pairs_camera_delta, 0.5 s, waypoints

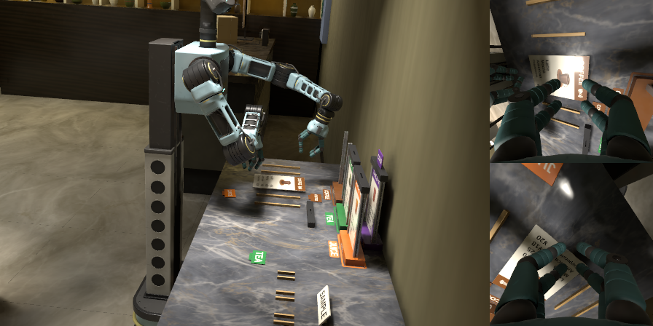R 24 11 2077, -5 94 34, -63 -30 72, 14, tips 18 -15 131, 19 15 131, -19 15 131, -19 -14 131. L 251 -50 2063, -39 85 35, 92 40 4, 30, tips 19 23 131, 19 -23 131, -19 -23 131, -19 23 131. Base. Camera 782, 5 -94 -34

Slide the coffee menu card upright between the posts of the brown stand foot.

R: position x=-4 y=+41 z=+10 rotation rx=+0.3 ry=-1.4 rz=-1.0 grip=-1 thumb thumb_x=+0 thumb_y=+1 thumb_z=+0 index index_x=+0 index_y=+1 index_z=+0 middle middle_x=+0 middle_y=+0 middle_z=+0 ring ring_x=+0 ring_y=+0 ring_z=+0 | L: position x=+1 y=+0 z=+1 grip=-1 thumb thumb_x=+0 thumb_y=+0 thumb_z=+0 index index_x=+0 index_y=+0 index_z=+0 middle middle_x=+0 middle_y=+0 middle_z=+0 ring ring_x=+0 ring_y=+0 ring_z=+0 | base forward=+0 left=+0 turn_left=+0.0
